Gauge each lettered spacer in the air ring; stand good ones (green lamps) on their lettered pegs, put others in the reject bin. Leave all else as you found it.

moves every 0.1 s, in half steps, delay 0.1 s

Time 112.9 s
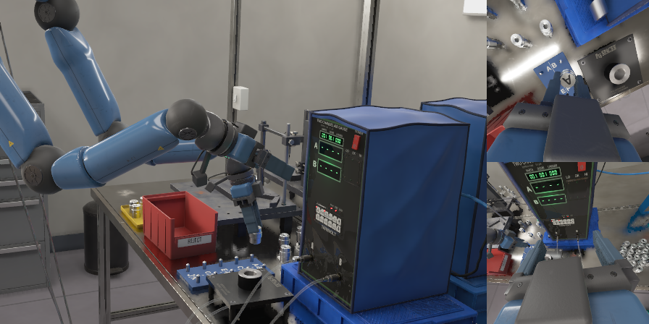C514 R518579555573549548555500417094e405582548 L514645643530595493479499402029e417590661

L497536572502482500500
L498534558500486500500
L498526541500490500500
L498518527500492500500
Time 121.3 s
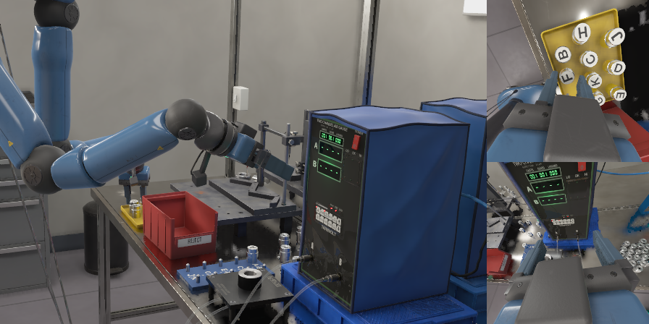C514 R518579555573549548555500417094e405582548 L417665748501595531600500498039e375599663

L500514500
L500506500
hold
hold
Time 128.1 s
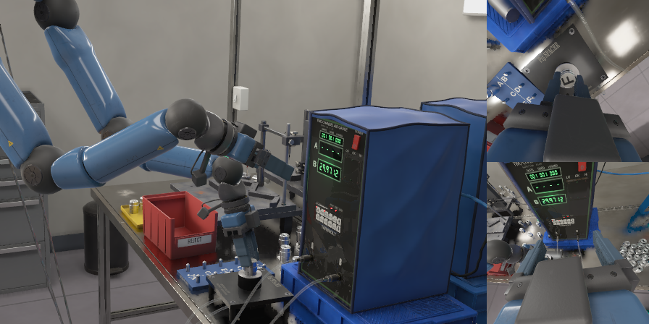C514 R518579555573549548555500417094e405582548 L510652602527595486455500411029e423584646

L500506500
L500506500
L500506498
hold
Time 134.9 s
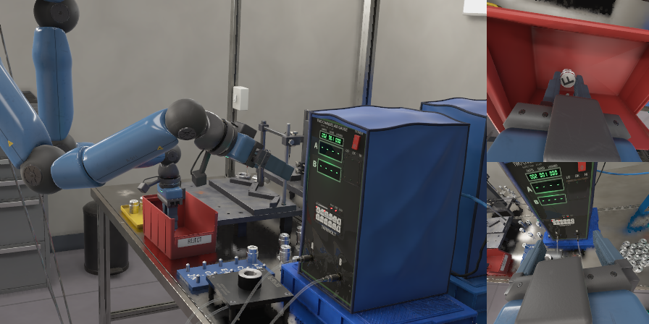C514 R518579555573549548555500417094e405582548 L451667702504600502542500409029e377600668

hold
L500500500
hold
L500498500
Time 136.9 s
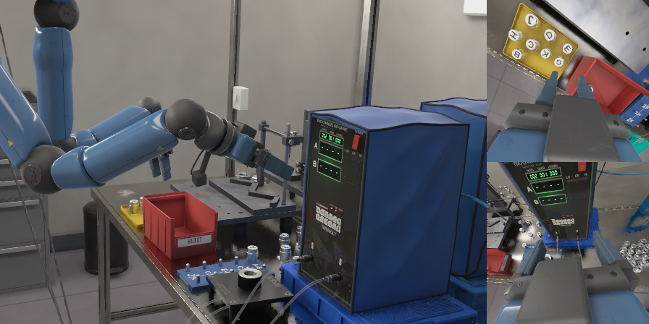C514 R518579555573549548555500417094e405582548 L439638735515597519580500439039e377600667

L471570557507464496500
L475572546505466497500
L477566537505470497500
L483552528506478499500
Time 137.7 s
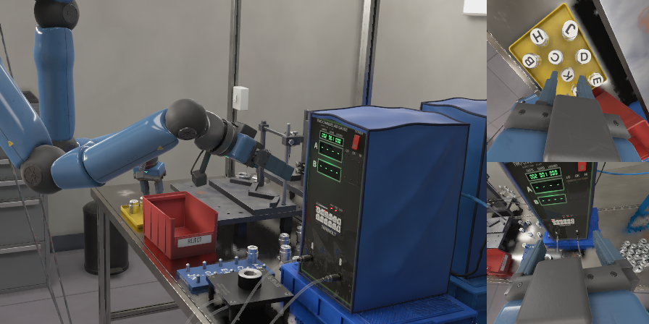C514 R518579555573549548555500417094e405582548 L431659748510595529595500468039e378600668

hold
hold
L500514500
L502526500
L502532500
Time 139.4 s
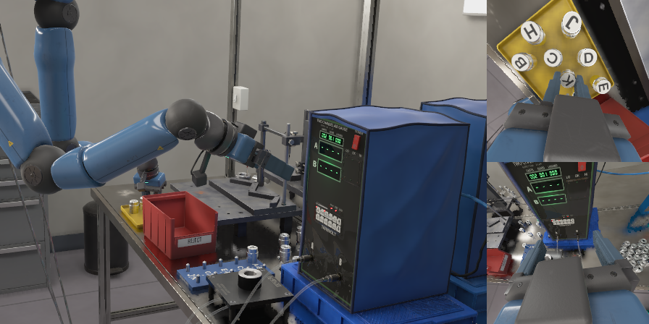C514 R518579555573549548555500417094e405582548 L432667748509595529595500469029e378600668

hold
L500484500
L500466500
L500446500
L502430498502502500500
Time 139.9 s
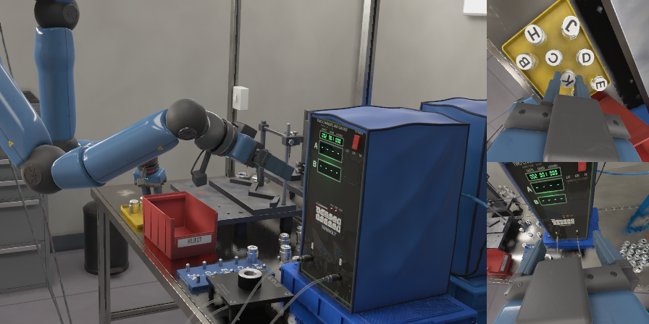C514 R518579555573549548555500417094e405582548 L432661748509595529595500469029e378600668

L512420487502508500500
L523416475500514500500
L537416462500520500500
L545418452502526500500
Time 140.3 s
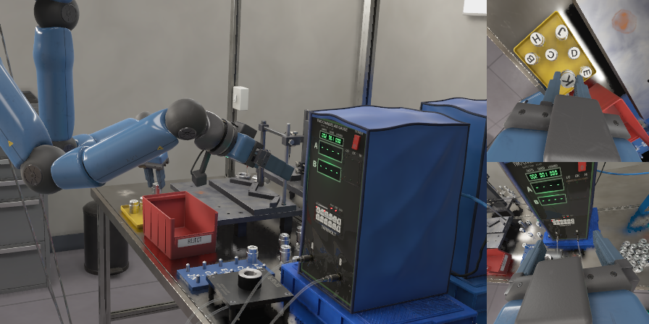C514 R518579555573549548555500417094e405582548 L437643743513595529591500459029e377600667

L549424443502528498500
L553430434502530498500
L556442427500532500500
L557452421500532500500
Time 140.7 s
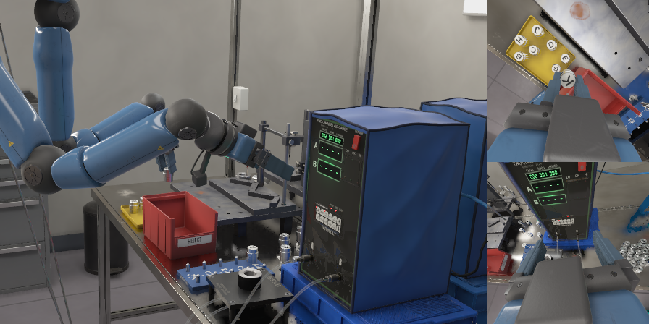C514 R518579555573549548555500417094e405582548 L448627729519594527580501440029e377600668

L560466416500532498500
L561478412498532498500
L558490408498532500500
L557498404498530500500
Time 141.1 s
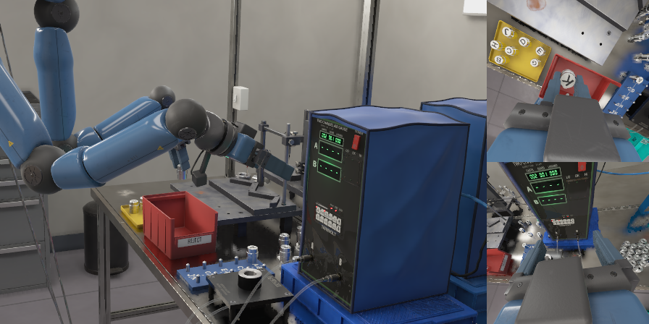C514 R518579555573549548555500417094e405582548 L461622710525595521563501423029e379600669

L555506403498530500500
L553510403498530500500
L553514403498530500500
L551516403498530500500
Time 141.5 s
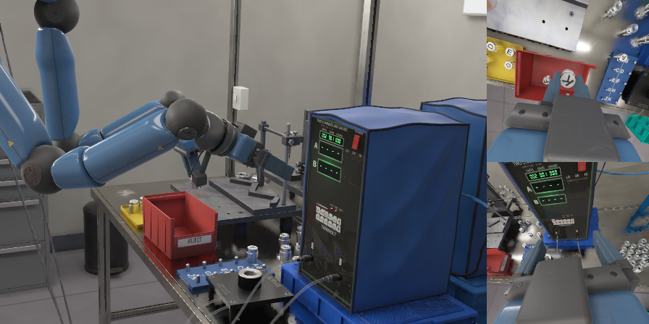C514 R518579555573549548555500417094e405582548 L473624689528595515545501411029e383599669

L549516404498530500500
L549514402498530500500
L548514400498532498500
L546514400500532498500
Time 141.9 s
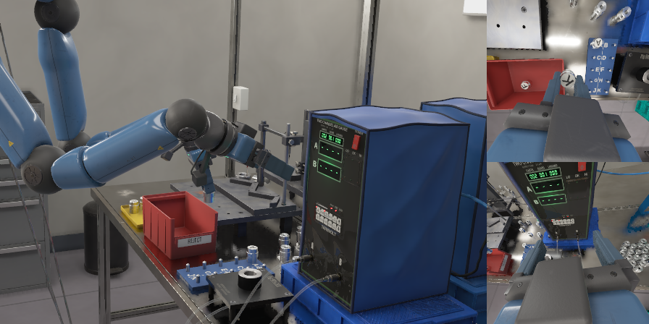C514 R518579555573549548555500417094e405582548 L483628667530595507523500403029e390599668

L544514401500530500500
L544514399498532500500
L544516397498532500500
L542518399500530500500
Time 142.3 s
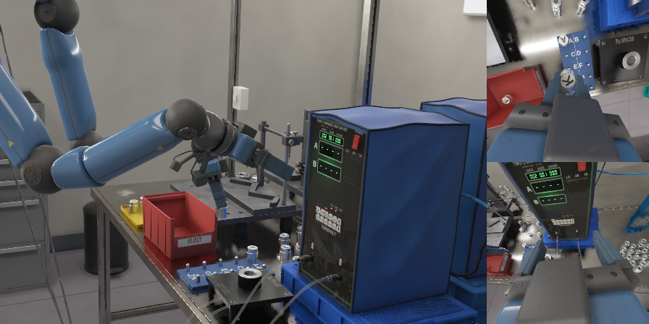C514 R518579555573549548555500417094e405582548 L493632645530595500500500400029e400597663

L540520400500530500500
L540522400498530498500
L539526402498530498500
L537528404498530500500
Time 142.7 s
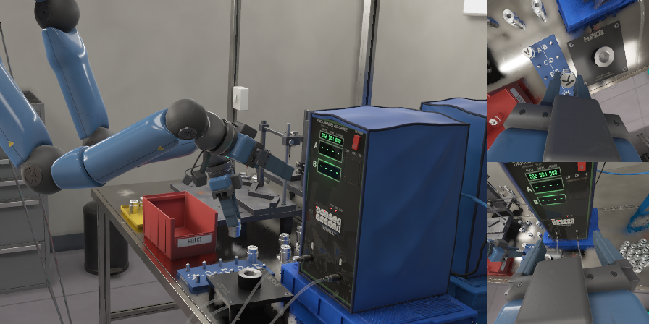C514 R518579555573549548555500417094e405582548 L502637624530595493477500403029e410593656

L533530413500526500500
L527530425500524500500
L522526438498520500500
L518522451498516498500
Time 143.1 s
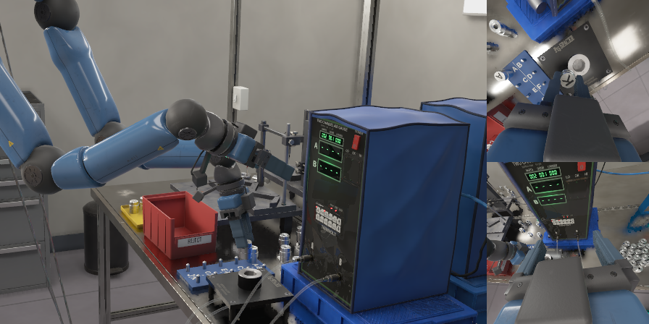C514 R518579555573549548555500417094e405582548 L508644607527596488460500408029e420587649

L511518465500512498500
L508512478500508500500
L506504489
L501500496
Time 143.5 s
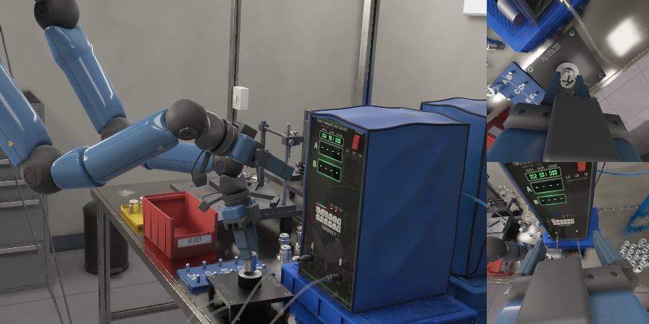C514 R518579555573549548555500417094e405582548 L510647602527595486455500411029e423584646

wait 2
L498498500
L498502500
L498506498
L500508498
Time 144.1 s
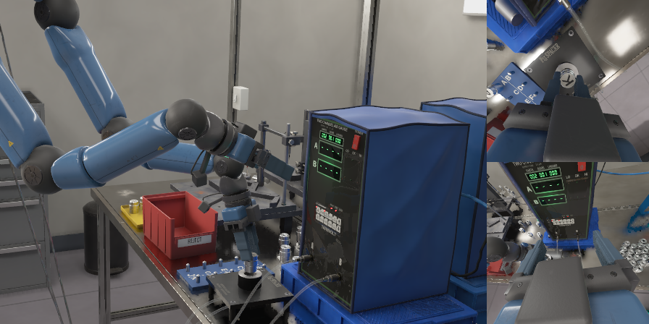C514 R518579555573549548555500417094e405582548 L510648602527595486455500411029e423584646

L500508500
L500508500
L498508500
L498510500
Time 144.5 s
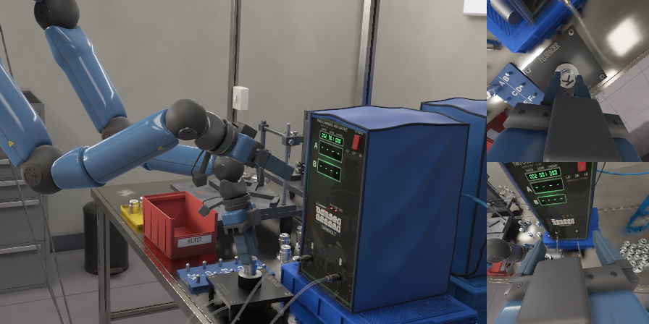C514 R518579555573549548555500417094e405582548 L510650601527595486455500411029e424584645

L500512500
L500510500
L500508500
L500506498
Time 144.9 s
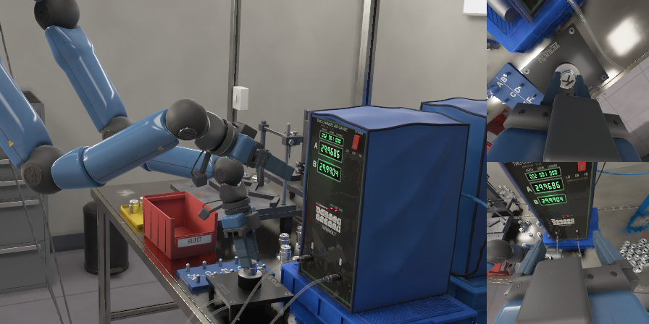C514 R518579555573549548555500417094e405582548 L510652601526595486455500411029e424584645

L500504498
L500502500
L500502500
hold
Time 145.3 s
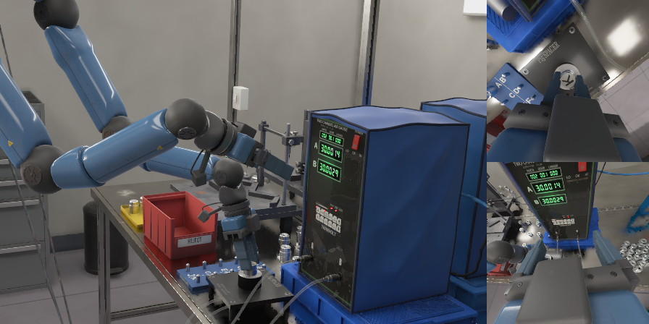C514 R518579555573549548555500417094e405582548 L510653601527595486455500411029e424584645

hold
hold
hold
hold
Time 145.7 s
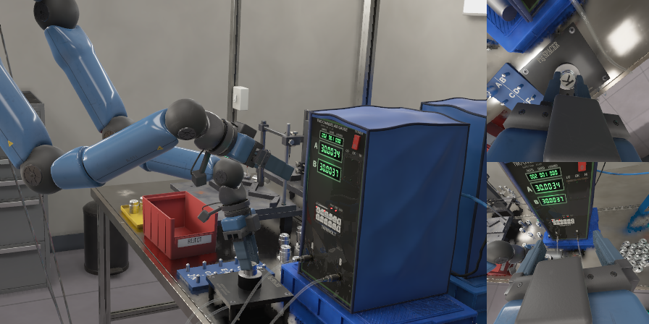C514 R518579555573549548555500417094e405582548 L510653601527595486455500411029e424584645

hold
hold
hold
hold
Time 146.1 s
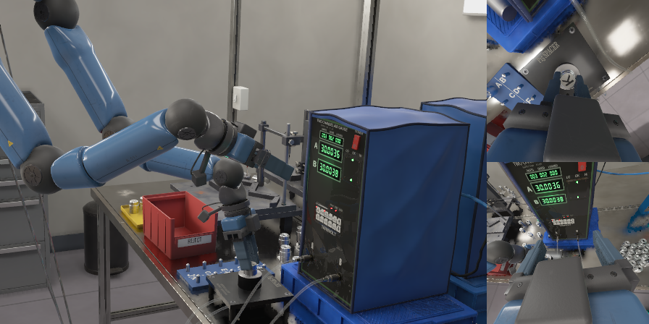C514 R518579555573549548555500417094e405582548 L510653601527595486455500411029e424584645

L500482500
L498462500
L488448509
L471446518500500498500
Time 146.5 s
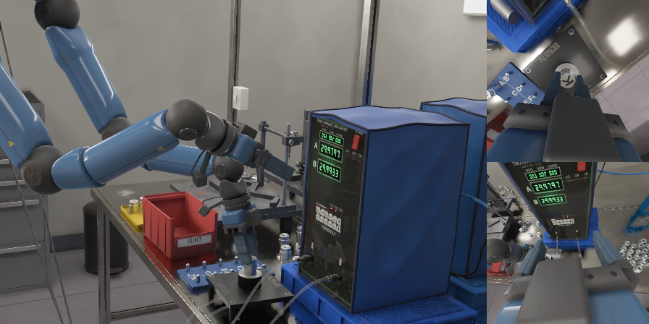C514 R519579555573549548555500417094e405582548 L509647602527595486455500411029e422585646

L448462535
L429486550
L423514553500498500500
L424534549
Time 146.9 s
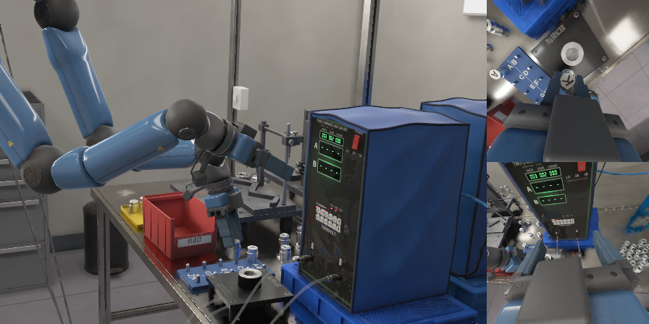C514 R518579555573549548555500417094e405582548 L495643611528595486455500411029e407594654

L431546541500498500500
L438550534500498500500
L449544527
L460536523500498502500
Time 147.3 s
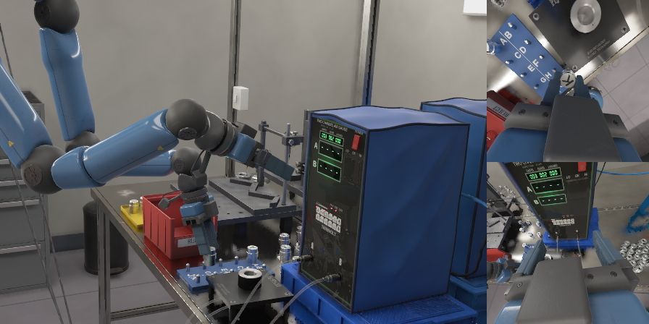C514 R518579555573549548555500417094e405582548 L482654619528595486456500410029e393598661

L471526516
L480518510
L491508504
hold
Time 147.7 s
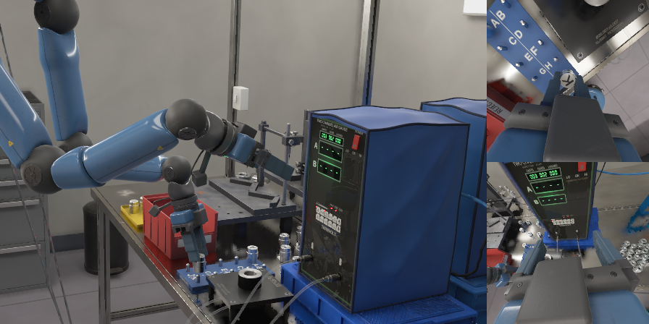C514 R518579555573549548555500417094e405582548 L477658622527595487457500410029e389599663

L498498500
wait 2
L500498498
L501498494
L500500492
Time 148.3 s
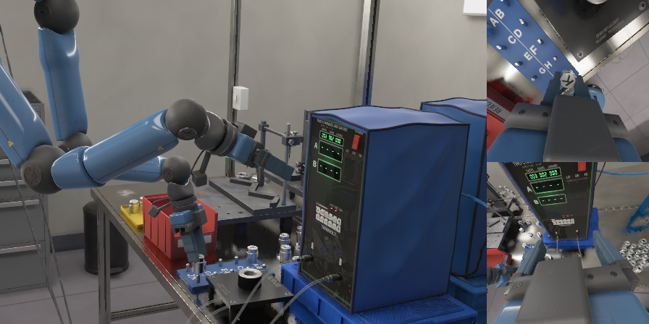C514 R518579555573549548555500417094e405582548 L477658621527595487457500410029e389599663

L499504494
L500508498
L500508500
L500508502
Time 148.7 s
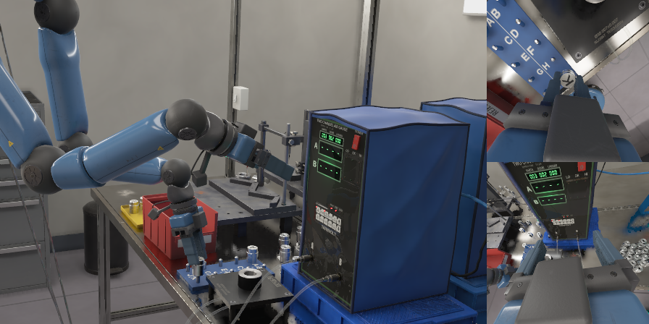C514 R518579555573549548555500417094e405582548 L477660620527595487457500410029e390599663

L500508502
L498508500
L498508500
L498508500
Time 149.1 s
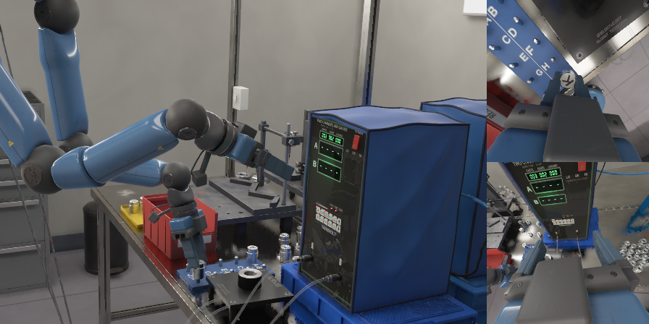C514 R518579555573549548555500417094e405582548 L477662621527595487457500410029e390599663

L500506500
L500506500
L500508500
L498510500
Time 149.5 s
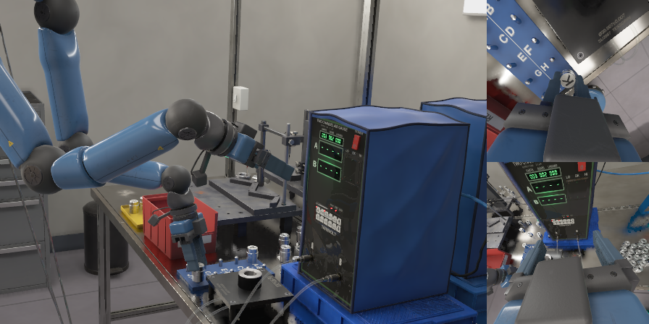C514 R518579555573549548555500417094e405582548 L477664621527595487457500410029e390599663

L498508500
L500506500
hold
hold
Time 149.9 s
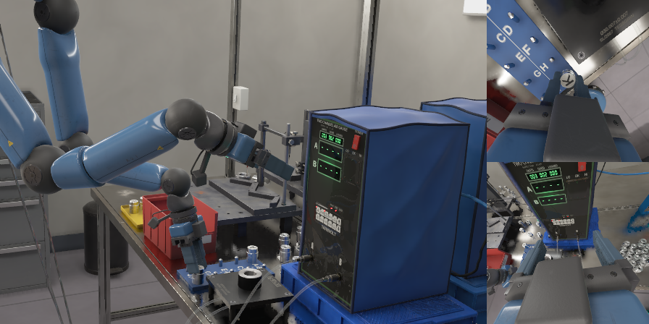C514 R518579555573549548555500417094e405582548 L477665621527595487457500410029e390599663

hold
L500500500500500500510
hold
hold
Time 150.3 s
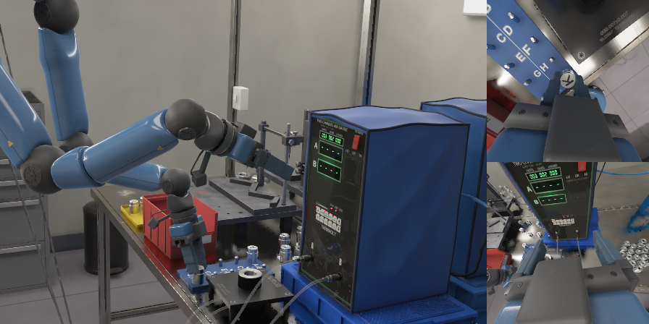C514 R518579555573549548555500417094e405582548 L477665621527595487457500410031e390599663

L500498500
hold
L498494500
L498480500
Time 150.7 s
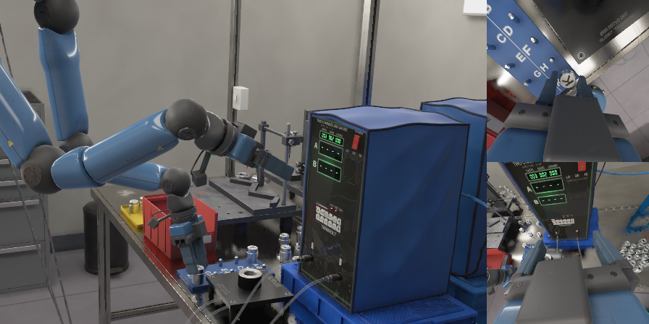C514 R518579555573549548555500417094e405582548 L477665621527595487457500410039e390599663

L498464502500498500500
L496454519500494500500
L494448538500490500500
L488442560500486500500
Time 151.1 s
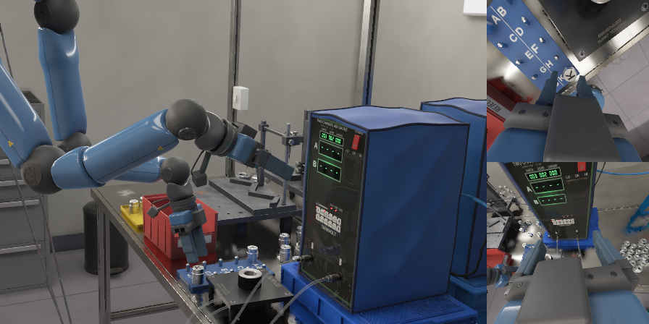C514 R518579555573549548555500417094e405582548 L477655625528595488461500408039e387599665

L486440579500480500500
L484442589500476500500
L483446594500476500500
L481452596502476500500
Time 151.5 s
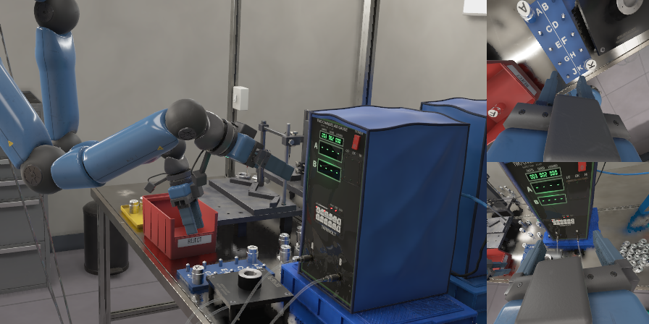C514 R518579555573549548555500417094e405582548 L473642644530595492476499403039e379600668

L479458596502474500500
L478464599500474500500
L475472603500474500500
L473482604502472502500
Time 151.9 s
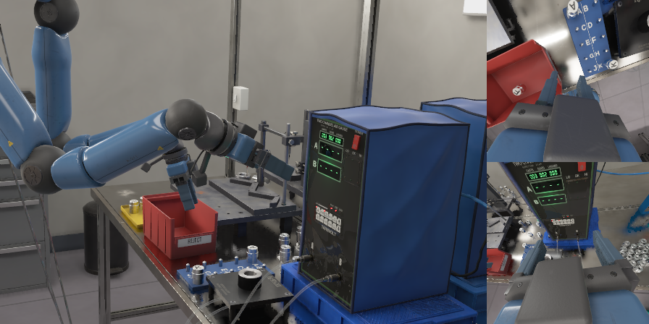C514 R518579555573549548555500417094e405582548 L468634665531595497495499400039e373599669

L469492605502472502500
L467498605502472502500
L463500606502472502500
L463498604502472500500
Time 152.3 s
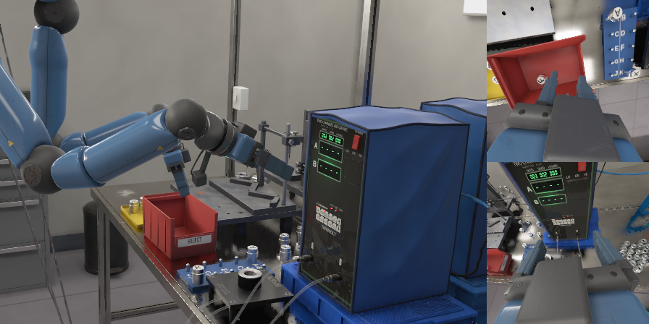C514 R518579555573549548555500417094e405582548 L461633688530595505516500401039e369599666

L460498602502472500500
L458498603502472500500
L458500603502472500500
L456502603502472500500
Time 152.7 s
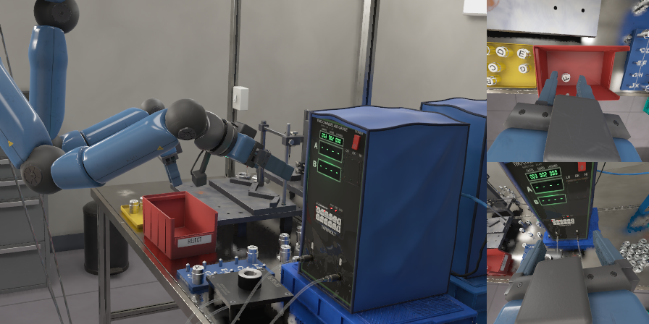C514 R518579555573549548555500417094e405582548 L452632711529595511536499407039e370599663

L456508601502472500500
L453518598502470502500
L452530592500470502500
L457552578500468500500
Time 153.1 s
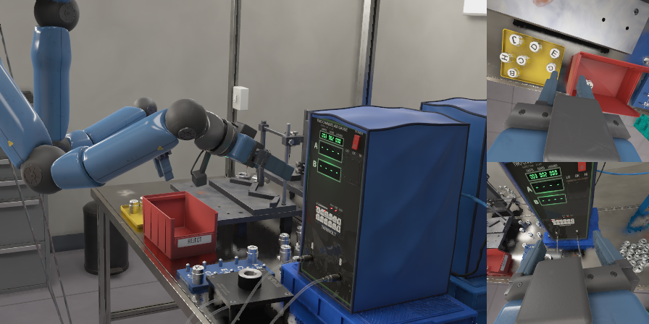C514 R518579555573549548555500417094e405582548 L442636732526595517556499417039e374599664

L463572559502468500500
L476580530502470502500
L489578504500474502500
L498562492500482502500
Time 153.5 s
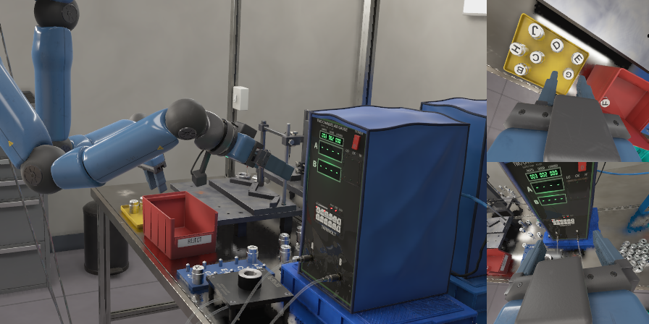C514 R518579555573549548555500417094e405582548 L436652739522595522573499431039e374599664

L502544489502488500500
L502524491502494500500
L501510496
hold
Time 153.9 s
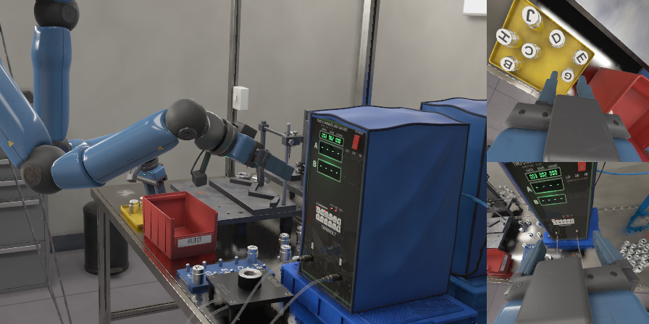C514 R518579555573549548555500417094e405582548 L437659738520595524576500435039e373599663

hold
hold
L500512498
L500526498
L500532498
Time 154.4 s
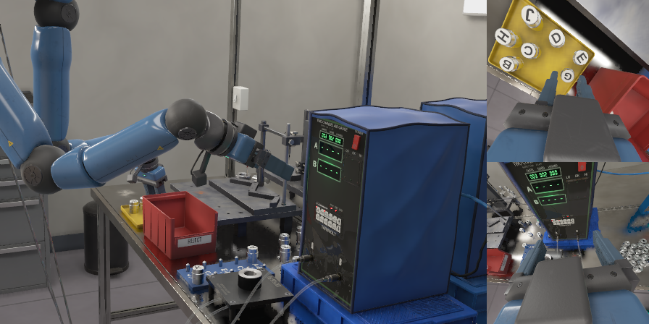C514 R518579555573549548555500417094e405582548 L437661737520595524576500435039e373599663

L500530498
L500524498
L500514500
L500506500
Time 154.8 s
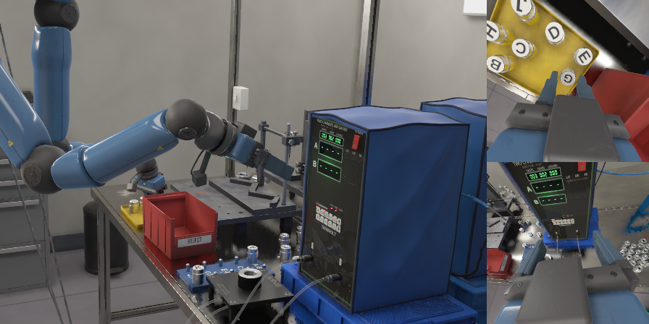C514 R518579555573549548555500417094e405582548 L437667737520595524576500435039e374599663

hold
hold
L500500500500500500461
hold
hold
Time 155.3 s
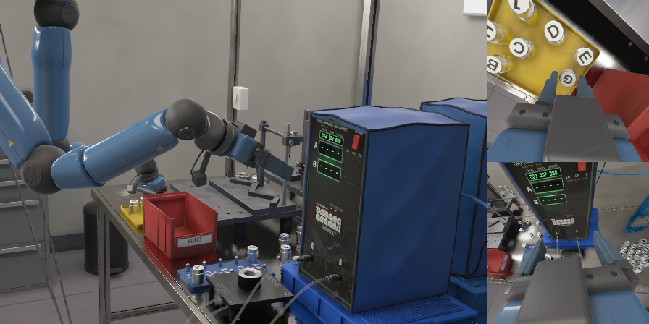C514 R518579555573549548555500417094e405582548 L437667737520595524576500435039e374599663

hold
hold
hold
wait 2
L500484500
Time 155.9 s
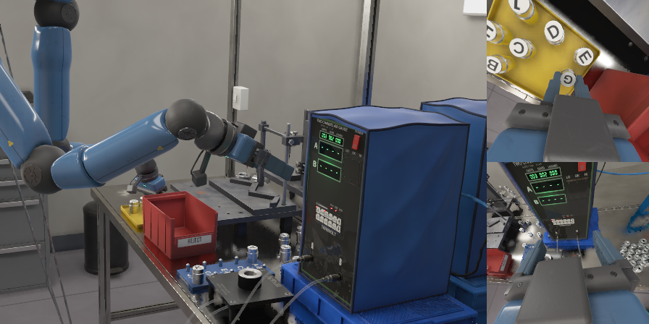C514 R518579555573549548555500417094e405582548 L437667737520595524576500435029e374599663

L500466500
L500446500
L498428502
L500414510500504500500
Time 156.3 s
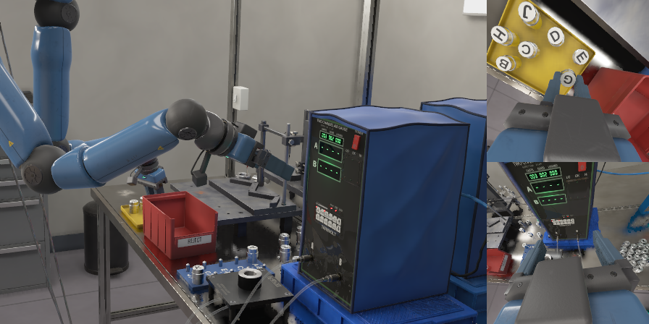C514 R518579555573549548555500417094e405582548 L437656737520595524576500435029e373599662

L503406516502508500500
L513400505502516498500
L528402486502524498500
L546420456502528498500
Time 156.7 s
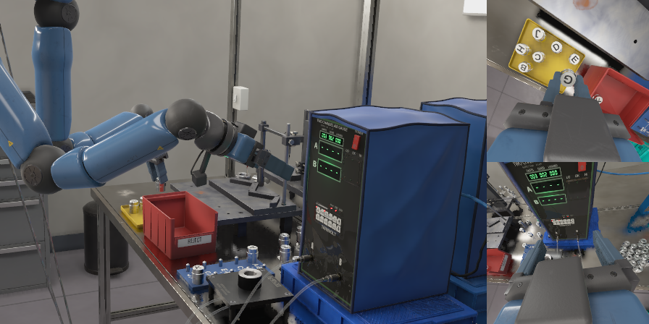C514 R518579555573549548555500417094e405582548 L440635738524595522568500427029e376600665

L557442429502528498500
L561460413500526500500
L562474407500526500500
L562482405500526498500
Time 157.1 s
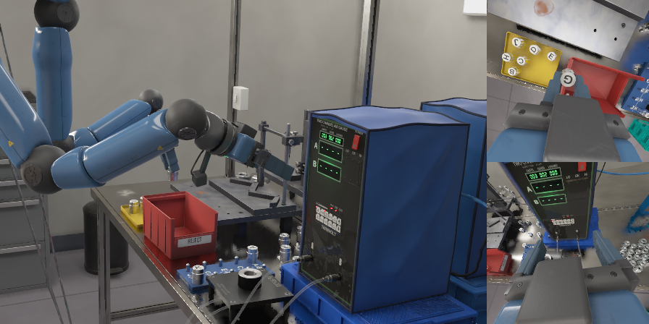C514 R518579555573549548555500417094e405582548 L453626720528594518552501415029e375600667

L559488404498524498500
L559490404498524498500
L559496402498524500500
L557500400498524500500
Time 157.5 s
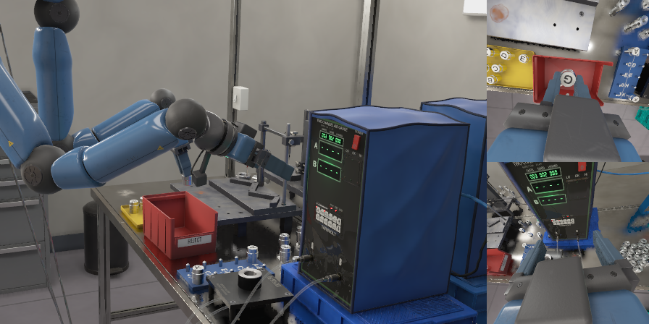C514 R518579555573549548555500417094e405582548 L466624699530595512536500407029e378600668

L557504400500526500500
L554508399500526500500
L552514399498524500500
L550518399498526500500
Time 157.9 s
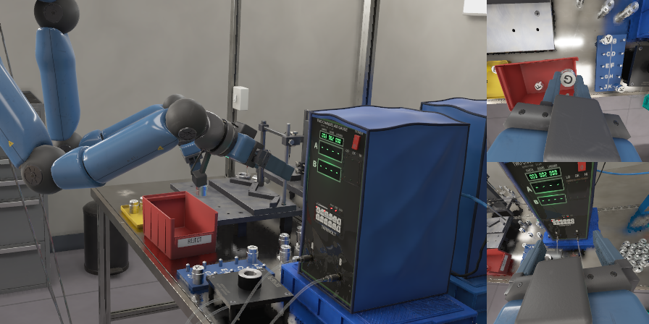C514 R518579555573549548555500417094e405582548 L477626677531595506518501402029e384599669

L550520398498526500500
L548524398498526500500
L546526398498526500500
L544524397500526500500
